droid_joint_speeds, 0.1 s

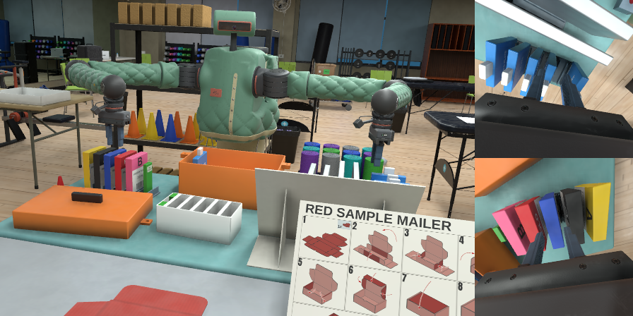R joints 93 43 -92 101 92 -89 57, 795 -178 193, 0 0 -100, 2 -100 0, 36. L joints 80 93 -77 101 91 -91 -66, 592 751 200, 1 -1 -100, -96 -28 0, 32. Torso joints 576. Camera 2077 763 586, -91 -32 -27, -34 94 5

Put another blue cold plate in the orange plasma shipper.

[0.00, 0.00, 0.00, 0.00, 0.00, 0.00, 0.00, 0.67, -0.07, 0.01, 0.03, -0.37, 0.04, -0.01, -0.80, 0.71, 0.000]
